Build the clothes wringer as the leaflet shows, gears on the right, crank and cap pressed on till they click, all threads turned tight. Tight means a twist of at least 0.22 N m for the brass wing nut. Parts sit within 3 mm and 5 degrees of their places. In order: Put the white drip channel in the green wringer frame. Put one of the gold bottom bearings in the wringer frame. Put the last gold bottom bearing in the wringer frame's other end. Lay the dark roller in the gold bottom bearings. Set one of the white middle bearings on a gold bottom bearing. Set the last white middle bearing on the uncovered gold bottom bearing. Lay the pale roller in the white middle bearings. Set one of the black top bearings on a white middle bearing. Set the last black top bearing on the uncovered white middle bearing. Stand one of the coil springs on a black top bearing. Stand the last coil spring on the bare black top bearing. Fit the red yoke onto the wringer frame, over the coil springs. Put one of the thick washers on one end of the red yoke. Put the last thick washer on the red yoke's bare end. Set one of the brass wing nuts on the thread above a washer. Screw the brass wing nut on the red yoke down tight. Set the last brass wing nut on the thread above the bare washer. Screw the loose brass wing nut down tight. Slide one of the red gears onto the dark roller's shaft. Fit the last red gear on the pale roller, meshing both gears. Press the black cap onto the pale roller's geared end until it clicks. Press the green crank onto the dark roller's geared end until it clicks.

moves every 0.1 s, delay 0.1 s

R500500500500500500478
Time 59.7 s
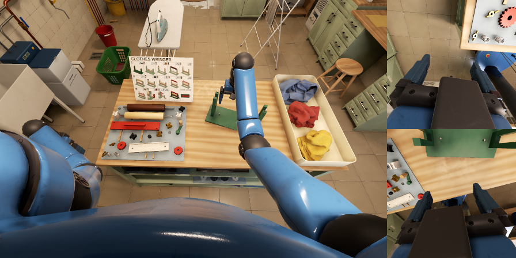C560 R544658379500600500599500487094e550625303 L343695328500600500599500486094e408638282 E508560

R497504497500497500500
R493510492500491500500 L500499500
R490516488500486500500
R488518487500484500500
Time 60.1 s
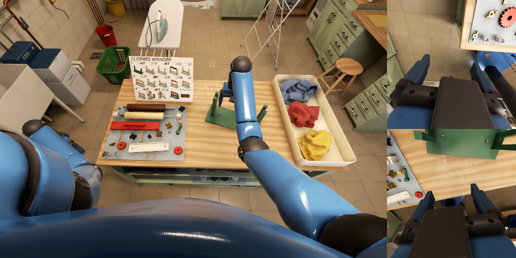C560 R542661377500600500600500496077e549626302 L343695328500600500599500486094e408638282 E508560

R488519486500484500500
R488520485500484500500
R488520485500483500500
R488519485500483500500
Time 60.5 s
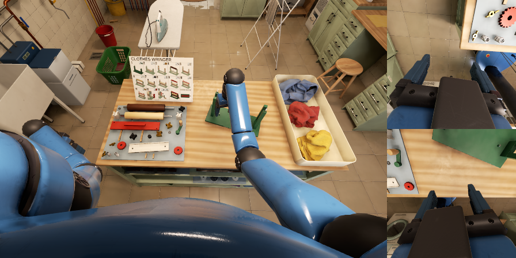C560 R537670371500600500598500521072e547632295 L343695328500600500599500486094e408638282 E508560

R488519485500484500500
R488519484500484500500
R490517486500485500500
R492513489500488500500
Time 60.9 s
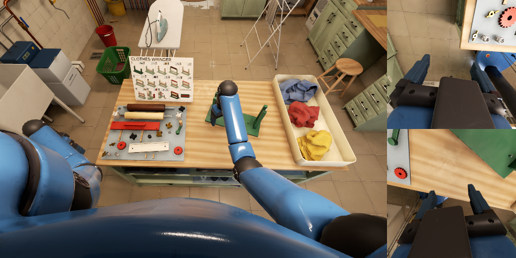C560 R532679364500600500589500545072e546637288 L343695328500600500599500486094e408638282 E508560

R495508492500492500500
hold
hold
hold
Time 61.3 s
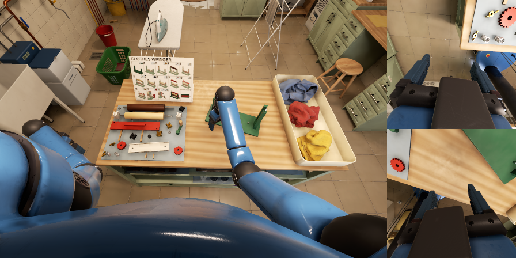C560 R530682361500600500584500554072e545639284 L343695328500600500599500486094e408638282 E508560

B501502505
B503508517
B506516533
B508524547
